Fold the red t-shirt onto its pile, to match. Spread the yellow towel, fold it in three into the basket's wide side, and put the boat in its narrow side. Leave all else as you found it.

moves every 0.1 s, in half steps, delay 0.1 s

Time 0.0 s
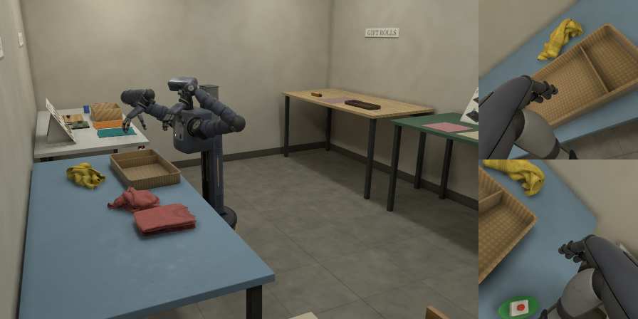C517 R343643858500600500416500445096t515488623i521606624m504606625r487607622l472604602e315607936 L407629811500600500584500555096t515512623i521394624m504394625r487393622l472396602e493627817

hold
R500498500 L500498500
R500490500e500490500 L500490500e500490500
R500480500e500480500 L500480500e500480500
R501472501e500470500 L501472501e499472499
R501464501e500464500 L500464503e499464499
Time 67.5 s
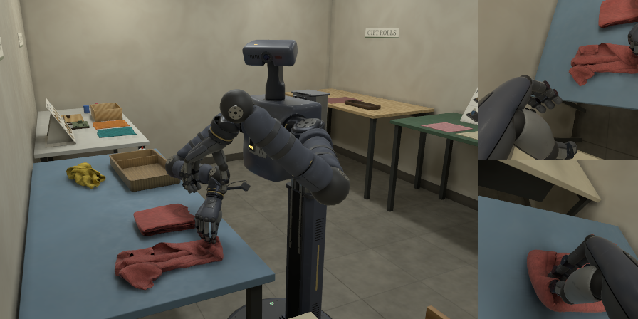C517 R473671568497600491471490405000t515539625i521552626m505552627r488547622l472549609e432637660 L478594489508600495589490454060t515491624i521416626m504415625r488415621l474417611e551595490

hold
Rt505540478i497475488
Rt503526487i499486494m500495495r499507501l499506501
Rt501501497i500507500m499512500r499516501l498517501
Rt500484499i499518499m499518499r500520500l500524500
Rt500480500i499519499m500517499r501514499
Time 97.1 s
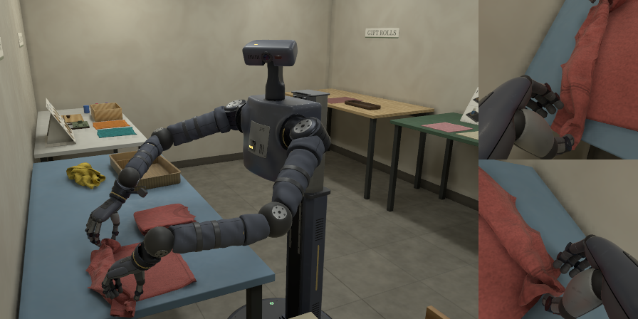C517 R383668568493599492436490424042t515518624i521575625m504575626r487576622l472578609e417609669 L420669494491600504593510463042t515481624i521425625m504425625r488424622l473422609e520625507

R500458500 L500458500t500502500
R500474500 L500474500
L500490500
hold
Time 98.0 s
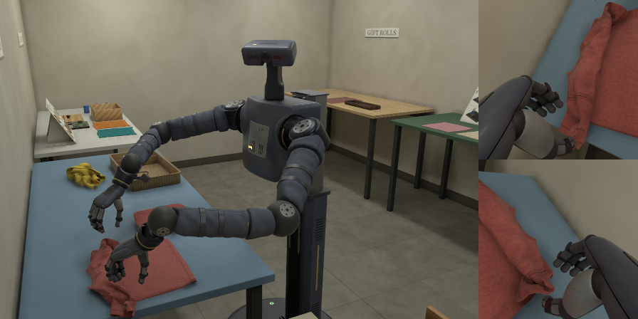C517 R391656572496600495436493424045t515517624i521577625m504577626r487577622l472579609e415602675 L426656498494600502594507468045t515483624i521423625m504423625r488423622l472421609e529622502

R565444536507500493500 L554442532498486491500e548474475
R563448534507500493500 L552446531498488491500
R566460537 L561460534500490494500
R569472537503498497500 L568474536501492499500
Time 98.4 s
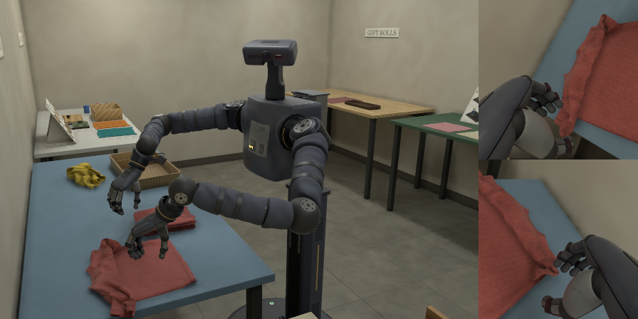C517 R407643581500600499436499423045t515517624i521577625m504577626r487577622l472579609e415596681 L441643506499600499598500478045t515483624i521423625m504423625r488423622l472421609e541617497

R570480536501496499500 L569482537501492499500
R570482536 L568482536501492499500
R568482536501498499500 L568482536501492499500
R568480536501498499500 L568482536501492499500
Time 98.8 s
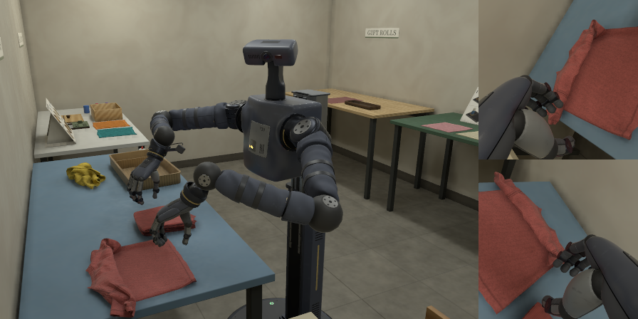C517 R421640588500600500437500422045t515517624i521577625m504577626r487577622l472579609e416594687 L454640513500600500599500484045t515483624i521423625m504423625r488423622l472421609e555614495

R568482536500496500500 L568482536501494499500
R568482536 L568482536500494500500
R568482536501498499500 L568482536500492500500
R563484534501498499500 L562484533501492499500
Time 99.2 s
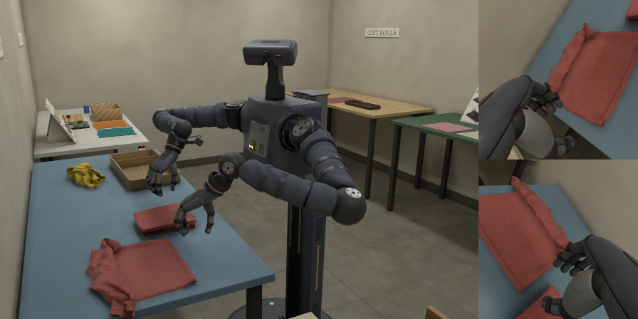C517 R436635596500600500439499421045t515517624i521577625m504577626r487577622l472579609e416593690 L470636521499600500599501489045t515483624i521423625m504423625r488423622l472421609e569607495

R539490522 L540490520
hold
R499500499
hold
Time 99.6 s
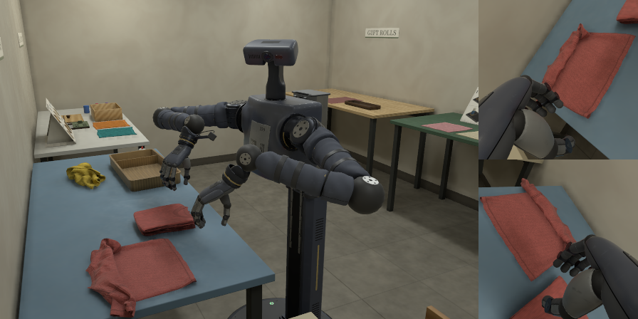C517 R443634600500600500439500421045t515517624i521577625m504577626r487577622l472579609e416592690 L477634524500600500600500492045t515483624i521423625m504423625r488423622l472421609e574603495

hold
hold
R503500500
R501500499 L500498500
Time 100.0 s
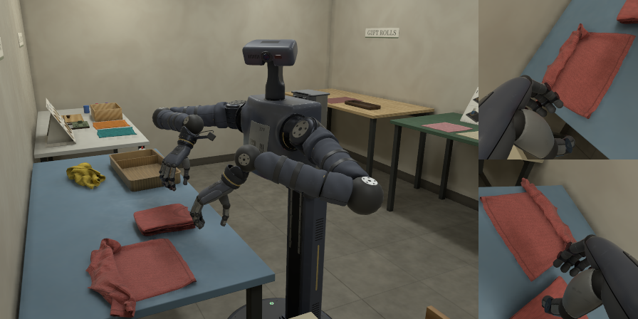C517 R443633600500600500439500420045t515517624i521577625m504577626r487577622l472579609e416592689 L477634524500600500600500492045t515483624i521423625m504423625r488423622l472421609e574604495

hold
hold
hold
R489532491500492500500i500499500 L484532501500506500500
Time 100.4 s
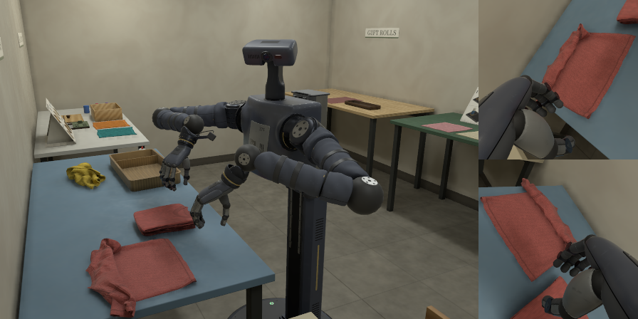C517 R443634600500600500439500420045t515517624i521577625m504577626r487577622l472579609e416592689 L477634524500600500600500492045t515483624i521423625m504423625r488423622l472421609e574603495

R474566480500484500500t500501500m500499500r500499500l501499500 L467566500500514500500t500499500i500501500m500501500r500501500
R466580477500484500500 L460580501500516500500
R466578477500484500500t500502500i500499500e505526509 L460580501499516501500t500498500l500501500
R470576479499484501500t500501500e506526503 L462578502499516501500t500499500
